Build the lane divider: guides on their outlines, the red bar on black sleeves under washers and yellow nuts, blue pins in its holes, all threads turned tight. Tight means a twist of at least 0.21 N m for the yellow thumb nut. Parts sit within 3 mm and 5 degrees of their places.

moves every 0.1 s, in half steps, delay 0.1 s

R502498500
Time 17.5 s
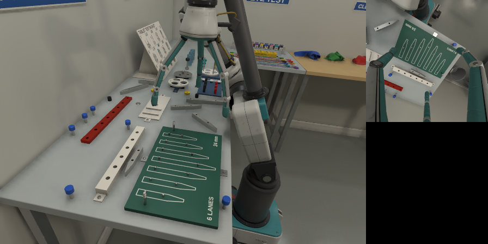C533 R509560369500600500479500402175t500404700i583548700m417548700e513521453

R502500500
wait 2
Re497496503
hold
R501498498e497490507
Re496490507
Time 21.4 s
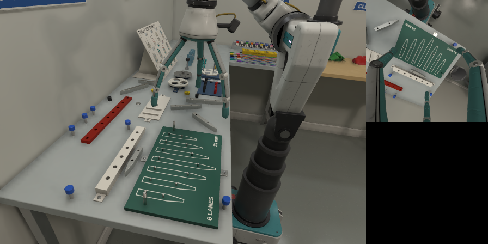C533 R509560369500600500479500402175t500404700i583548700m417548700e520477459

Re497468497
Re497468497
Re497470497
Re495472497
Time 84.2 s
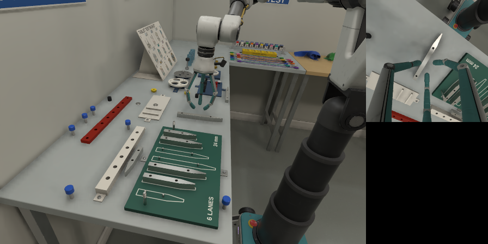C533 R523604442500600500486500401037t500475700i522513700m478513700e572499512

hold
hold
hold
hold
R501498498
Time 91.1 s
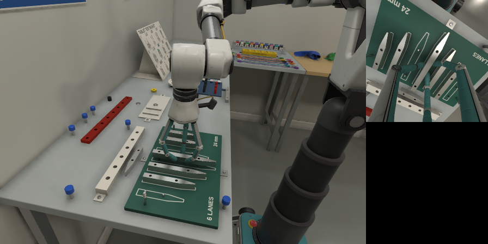C533 R505610371503600504482504402023t500488701i517512700m482512699e529509452

R501510498
R501508498
R501506498
hold
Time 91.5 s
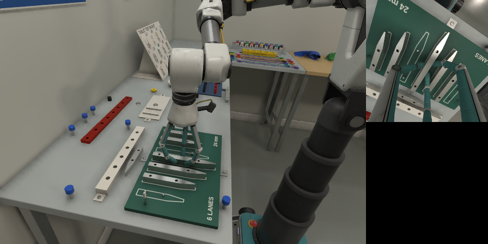C533 R505612371503600504482504402023t500488701i517512700m482512699e529511451

hold
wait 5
R503498497
hold
hold
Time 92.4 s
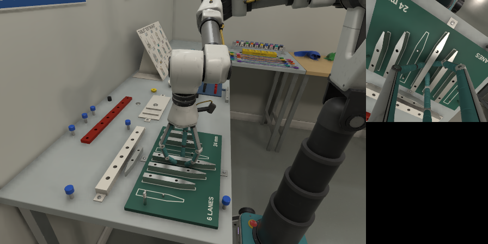C533 R505613371503600504482504402023t500488701i517512700m482511699e529511451

Rt500491499i512507500m488507500
Rt500493498i511507500m489507500
R501496498t500494498i511507500m489507500
R501500498t500494500i507504500m493504500
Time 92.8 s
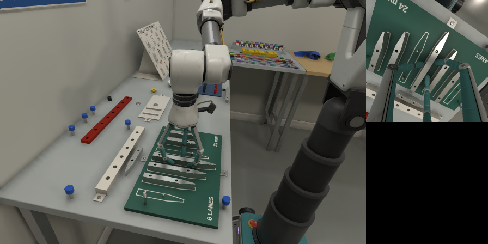C533 R505613371503600503482504402042t500482699i527517700m473517699e529511451

Rt500498501i502500500m498500501
Rt500501501i500499500m501499501
Rt500503500i498498500m502498500
Rt500503500
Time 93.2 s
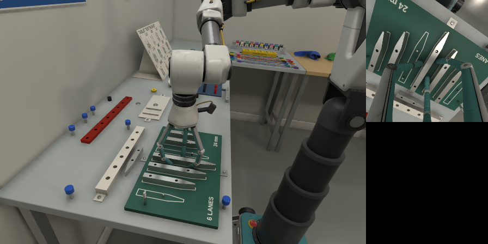C533 R505613371503600504482504402047t500480700i530518700m470518700e529511451

hold
Rt500501500
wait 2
Re503512503
Re513542511
Re522568513
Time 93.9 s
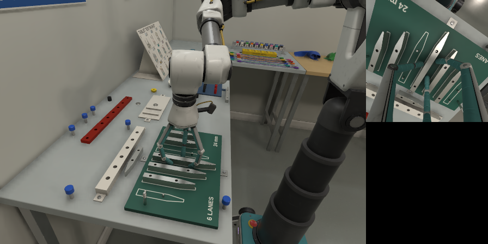C533 R505613370503600504482504402043t500483700i529517700m471517699e529512451

Re530584514
Re532584507
R501498498e533582502
R502490500t500492500i493496500m507496501e527562500
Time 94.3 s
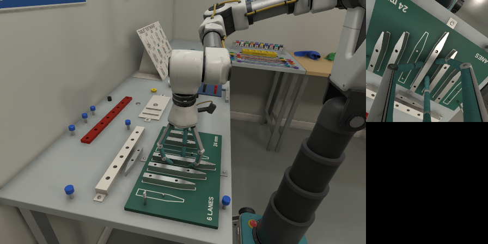C533 R505613370503600503482504402043t500483700i529517700m471517699e534525453

R502472500m507496501e509520504
R502442501500504502500m506497500e494482510
R503406505500510502500
R514390525500520502500
